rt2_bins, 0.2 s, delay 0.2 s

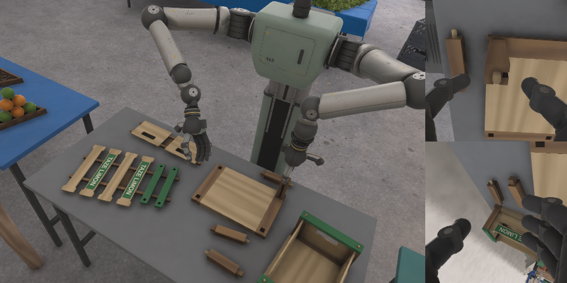R 580 -126 1008, 58 47 -66, -81 25 -53, 53, tips 0 -36 145, 23 35 146, 0 35 147, -23 35 147. L 429 189 961, -1 -1 -100, 100 -2 -1, 54, tips 0 37 145, 23 -99 132, 0 -35 146, -23 -100 132. Base. Camera 1241 265 1827, -65 -32 -69, -49 87 6

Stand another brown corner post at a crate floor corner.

0 104 152 117 116 142 131 147 128 128 128 128 128 128 128 128 128 128 128 128 153 137 138 128 128 128 145 128 128 128 128 128 128 128 128 128 128 128 128 128 128 128
